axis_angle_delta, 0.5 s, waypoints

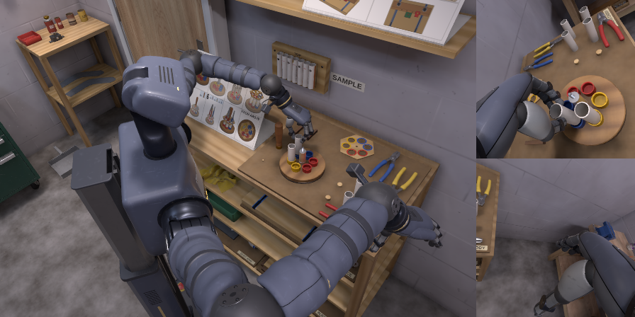R 505 -328 306, 0 0 -100, 100 0 0, 96, tips 15 -12 123, 21 106 124, 4 106 125, -13 107 122, -28 104 102. L 509 238 132, 1 -3 -100, -77 64 -2, 18, tips 15 -30 124, 24 -62 125, 6 -63 125, -10 -43 56, -22 -42 51. Base. Camera 113 -656 1004, 13 70 -70, 96 -27 -9

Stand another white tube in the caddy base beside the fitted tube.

right position: 0.0 0.0 0.0
left position: 0.0 0.0 -1.4; rotation: -0.13 0.98 0.11 0.1; gripper: 0.3; thumb: 0.2 -1.8 -0.6; index: -0.2 1.0 -0.3; middle: 0.0 0.9 -0.4; ring: 0.0 0.0 0.0; little: 0.0 0.0 0.0
base: 0.0 0.0 0.0
